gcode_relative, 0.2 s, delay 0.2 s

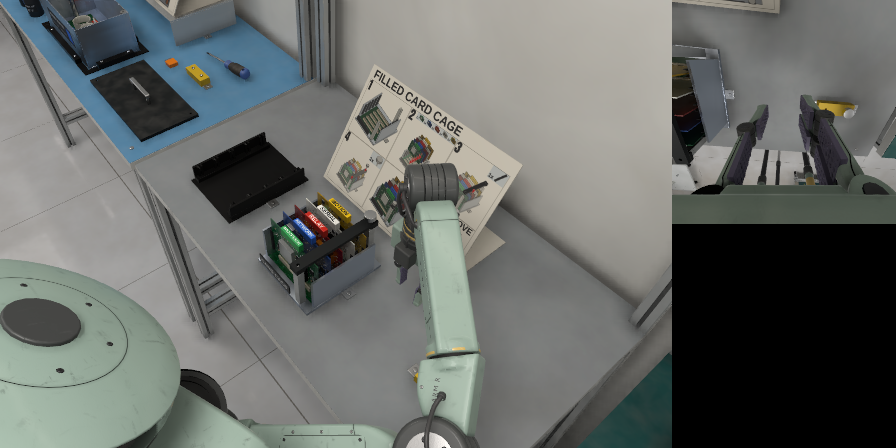R 638 -167 163, 0 0 -100, -31 -95 0, 40. Base. Camera 75 -324 989, 57 32 -76, 48 -88 0

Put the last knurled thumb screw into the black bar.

G91 G1 X-27.8 Y-32.6 Z-18.4 A0.1 B0.1 C16.2 S39.9
